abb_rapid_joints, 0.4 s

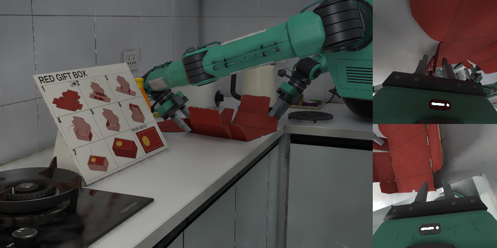R joints 69 57 -96 132 41 -55 89, 474 -146 52, 42 37 -83, 6 -92 -38, 38. L joints 72 12 -83 37 112 -104 22, 661 111 30, -60 -33 -73, 6 -93 37, 38. Torso joints 624. Base. Camera -483 1497 400, 63 -75 -20, -77 -64 0
T_ROB_R: MoveAbsJ [69.0,56.8,-96.4,132.0,40.8,-54.6,89.0], vmax, fine, tool0;
T_ROB_R: g_MoveTo 38.1;
T_ROB_L: MoveAbsJ [72.3,12.4,-83.2,37.3,111.8,-104.0,22.0], vmax, fine, tool0;
T_ROB_L: g_MoveTo 38.1;
Set_torso [624.2];
Set_base [0.0,0.0,0.0];

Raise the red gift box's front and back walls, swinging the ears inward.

T_ROB_R: MoveAbsJ [70.0,55.4,-96.3,131.7,43.0,-57.1,89.1], vmax, fine, tool0;
T_ROB_R: g_MoveTo 0.1;
T_ROB_L: MoveAbsJ [72.7,13.2,-83.7,39.7,110.6,-103.0,23.0], vmax, fine, tool0;
T_ROB_L: g_MoveTo 0.1;
